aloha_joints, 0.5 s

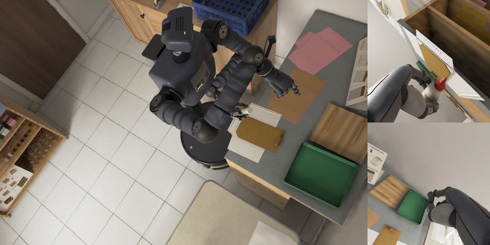R joints 118 10 -75 85 -100 103 -107, 508 35 1351, 0 0 -100, 100 0 0, 0, tips 33 78 95, 28 107 124, 6 40 64, -10 38 58, -22 37 54. L joints 14 26 -98 121 -57 -92 -10, 302 56 876, 84 50 -22, -42 85 33, 32, tips 15 -21 125, 23 -68 126, 6 -68 125, -10 -43 56, -22 -42 51. Torso joints 769. Base. Camera 717 -478 2454, -40 18 -90, 81 53 -25
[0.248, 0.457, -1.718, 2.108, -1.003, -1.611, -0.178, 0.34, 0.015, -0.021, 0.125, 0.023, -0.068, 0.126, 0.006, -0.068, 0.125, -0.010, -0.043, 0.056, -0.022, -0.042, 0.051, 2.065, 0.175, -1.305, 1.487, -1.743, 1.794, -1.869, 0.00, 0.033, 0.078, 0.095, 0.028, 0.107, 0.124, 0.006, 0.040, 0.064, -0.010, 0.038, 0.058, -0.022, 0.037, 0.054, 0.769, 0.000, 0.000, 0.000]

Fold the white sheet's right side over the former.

[0.226, 0.350, -1.727, 2.061, -1.018, -1.654, -0.225, 0.18, 0.016, -0.033, 0.122, 0.023, -0.061, 0.124, 0.006, -0.063, 0.124, -0.010, -0.043, 0.055, -0.021, -0.042, 0.051, 2.065, 0.176, -1.305, 1.488, -1.743, 1.794, -1.869, 0.00, 0.033, 0.078, 0.095, 0.029, 0.111, 0.122, 0.006, 0.041, 0.064, -0.010, 0.038, 0.058, -0.022, 0.038, 0.054, 0.769, 0.000, 0.000, 0.000]
